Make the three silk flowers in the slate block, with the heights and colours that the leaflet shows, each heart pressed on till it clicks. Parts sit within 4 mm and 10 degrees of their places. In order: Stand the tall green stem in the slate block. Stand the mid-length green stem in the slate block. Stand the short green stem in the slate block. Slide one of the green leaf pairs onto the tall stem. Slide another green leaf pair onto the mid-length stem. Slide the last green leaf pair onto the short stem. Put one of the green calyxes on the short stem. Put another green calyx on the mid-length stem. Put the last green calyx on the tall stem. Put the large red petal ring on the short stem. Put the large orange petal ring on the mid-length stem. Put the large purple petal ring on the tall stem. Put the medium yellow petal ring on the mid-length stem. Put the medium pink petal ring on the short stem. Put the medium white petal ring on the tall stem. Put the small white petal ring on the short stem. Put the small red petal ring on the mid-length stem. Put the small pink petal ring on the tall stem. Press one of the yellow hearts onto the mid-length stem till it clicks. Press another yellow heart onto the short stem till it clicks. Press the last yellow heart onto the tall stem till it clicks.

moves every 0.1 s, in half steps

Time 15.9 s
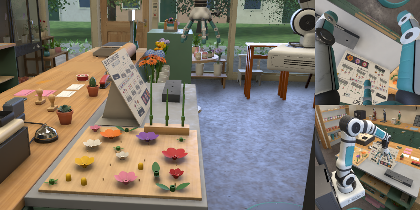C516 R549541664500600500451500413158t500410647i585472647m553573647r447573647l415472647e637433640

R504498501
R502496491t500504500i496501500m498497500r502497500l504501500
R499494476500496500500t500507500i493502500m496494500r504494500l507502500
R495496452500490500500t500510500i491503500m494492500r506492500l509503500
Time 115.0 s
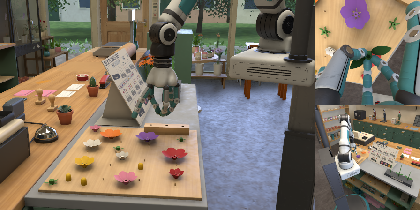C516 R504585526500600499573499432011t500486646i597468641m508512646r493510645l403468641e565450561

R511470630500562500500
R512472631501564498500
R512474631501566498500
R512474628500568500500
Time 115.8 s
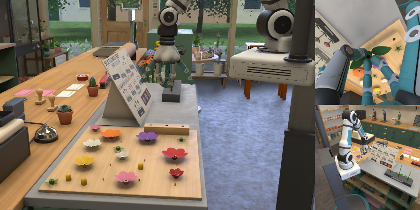C516 R509574581499600497481497402011t500486646i597468641m508512646r493510645l403468641e578437587

R512480631502572501500
R512480631503570500500
R511480630503568500500
R509480631502566501500
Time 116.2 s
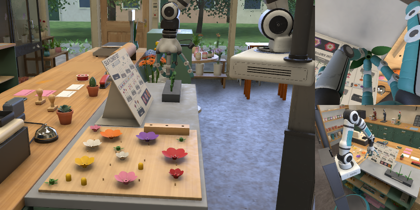C516 R511570609497600499434497425011t500486646i597468641m508512646r493510645l403468641e583435596

R511482633502566501500
R511482633501564498500
R511484633501560498500
R511484633503556500500
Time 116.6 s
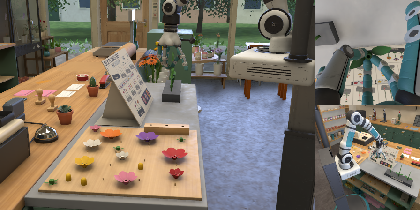C516 R513567634497600499410497457011t500486646i597468641m508512646r493510645l403468641e584436604

R511484633502554501500t500502499m499496498r501499499
R512486634502550501500
R512488634503544500500
R511490630503538500500
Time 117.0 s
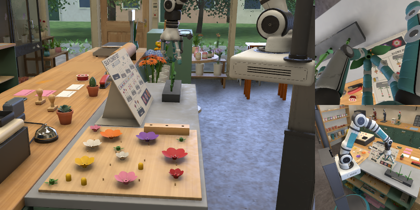C516 R516564666497600501400497497011t500486646i597468641m509511646r493510645l403468641e582439615

R510492621503532500500
R510498598503524500500
R509504569503514500500
R505504538502508501500
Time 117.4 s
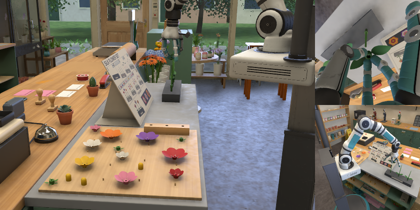C516 R517565685497600502401497513011t500486646i597468641m509511646r493510645l403468641e579444624

hold
R502498501
R501498498
hold
hold
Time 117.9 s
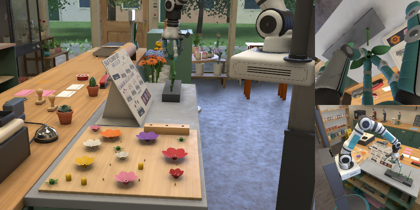C516 R517565686497600502401497514011t500486646i597468641m509511646r493510645l403468641e579444625

hold
R501498498
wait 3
R505504497500494500500
R508510496500490500500
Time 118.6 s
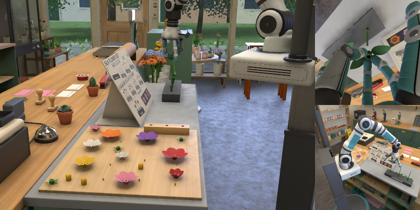C516 R517565685497600502401497512011t500486646i597468641m509511646r493510645l403468641e579444625

R508516496500488500500
R507518498500490500500t500503499r501501500
R506520499500494500500
R503520500
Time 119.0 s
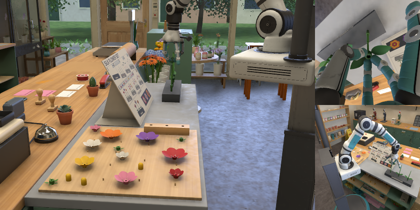C516 R518569685497600502400497505011t500486646i597468641m509511646r494510645l403468641e578445627

R503520500m498497498r500499500
R503520500
R503526500
R503534500
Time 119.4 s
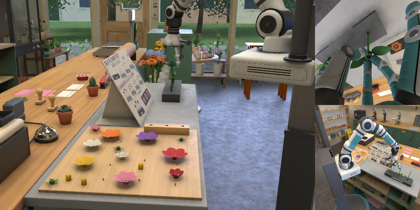C516 R518574685497600502400497505011t500486646i597468641m508511646r493510645l403468641e576447628

R503534500
R501528498
R501524498
R503518500
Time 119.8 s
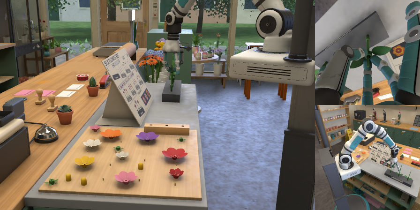C516 R518581685497600502400497505011t500486646i597468641m508511646r493510645l403468641e574450631

R503518500
R503520500
R503532500
R503544500
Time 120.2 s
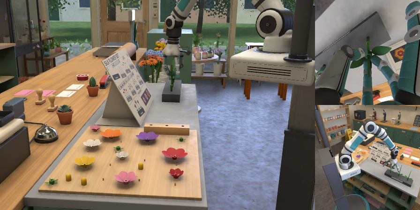C516 R518587685497600502400497505011t500486646i597468641m508511646r493510645l403468641e572452633

R501550498
R500546500
R503530500
R503514500
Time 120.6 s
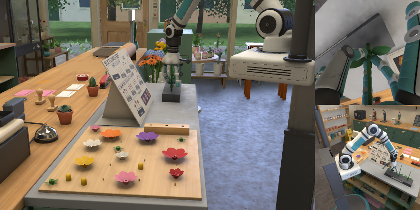C516 R518597685497600502400497505011t500486646i597468641m508511646r493510645l403468641e568457636

hold
hold
hold
Rt500502499m499498499
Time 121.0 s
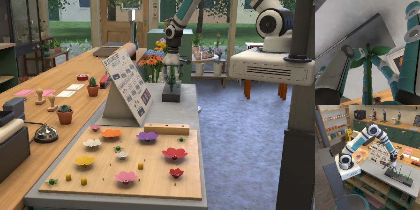C516 R518597685497600502400497505011t500486646i597468641m508511646r493510645l403468641e568457637

Rt500501500m500499500
Rt500499500m500501500r500501500
Rt500499500m501501500r499501500
Rt500498500r499502500
